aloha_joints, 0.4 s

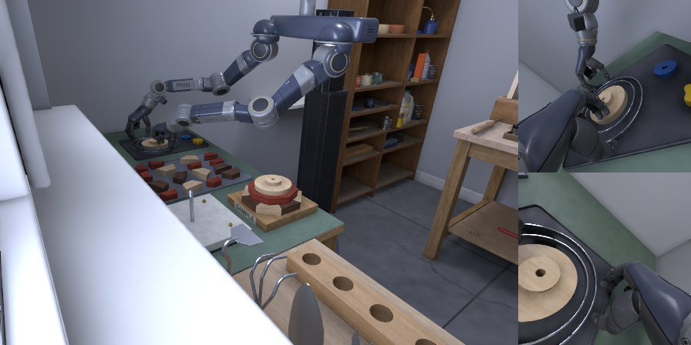R joints 56 55 -66 57 59 -52 -18, 612 -407 20, 0 0 -100, 99 14 0, 45, tips 15 17 124, 24 77 125, 6 77 125, -10 40 66, -21 39 60. L joints -13 58 -63 37 91 -36 -52, 558 -221 31, 8 -28 -96, -27 92 -30, 45, tips 15 -17 124, 24 -77 125, 7 -77 125, -10 -40 66, -22 -39 60. Torso joints 567. Base. Camera 960 1101 533, -50 -75 -42, -84 54 4
[-0.224, 1.010, -1.091, 0.650, 1.586, -0.621, -0.915, 0.47, 0.015, -0.017, 0.124, 0.024, -0.077, 0.125, 0.007, -0.077, 0.125, -0.010, -0.040, 0.066, -0.022, -0.039, 0.060, 0.978, 0.955, -1.152, 0.993, 1.028, -0.910, -0.309, 0.47, 0.015, 0.017, 0.124, 0.024, 0.077, 0.125, 0.006, 0.077, 0.125, -0.010, 0.040, 0.066, -0.021, 0.039, 0.060, 0.567, 0.000, 0.000, 0.000]

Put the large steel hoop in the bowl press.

[-0.285, 1.025, -1.053, 0.563, 1.620, -0.616, -0.972, 0.47, 0.015, -0.017, 0.124, 0.024, -0.077, 0.125, 0.007, -0.077, 0.125, -0.010, -0.041, 0.066, -0.021, -0.039, 0.060, 0.983, 0.932, -1.162, 1.026, 0.995, -0.905, -0.275, 0.47, 0.015, 0.016, 0.124, 0.024, 0.077, 0.125, 0.006, 0.077, 0.125, -0.010, 0.040, 0.066, -0.021, 0.039, 0.060, 0.567, 0.000, 0.000, 0.000]
